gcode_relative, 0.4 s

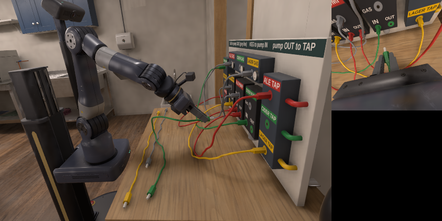R 552 -150 148, 71 7 -70, 9 -100 -1, 17. Base. Camera 489 -757 404, -10 94 -34, 99 7 -10

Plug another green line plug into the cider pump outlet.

G91 G1 X66.7 Y-17.6 Z-30.9 A-0.3 B0.1 C-5.8 S0.0
